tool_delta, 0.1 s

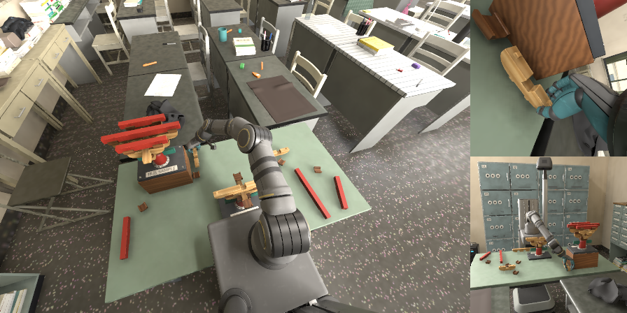R -221 738 561, -8 96 25, -96 0 -28, 15, tips 13 25 105, 19 53 105, 3 53 105. Base. Head -17 55. Camera 766, 0 82 58, 100 0 0

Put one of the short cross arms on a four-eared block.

R517486495500500499486t501516495i499492498m500493498 B500500500
